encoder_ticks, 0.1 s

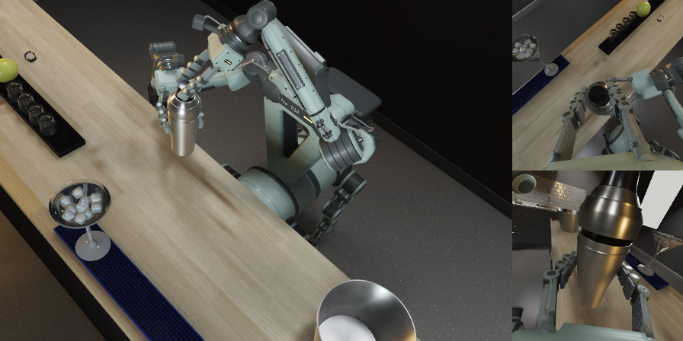R joints 54 39 -5 123 -87 74 0, 504 -94 155, 45 88 -17, 89 -45 0, 72. L joints 128 10 -62 71 -81 99 37, 508 -85 293, 46 -40 -79, -58 -81 7, 36. Torso joints 280. Camera 1031 506 998, -52 -35 -78, -69 71 14
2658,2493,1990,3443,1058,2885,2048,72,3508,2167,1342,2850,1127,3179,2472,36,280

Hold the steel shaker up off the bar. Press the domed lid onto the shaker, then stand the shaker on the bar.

2658,2493,1991,3444,1059,2885,2048,62,3493,2179,1347,2869,1132,3168,2485,0,280
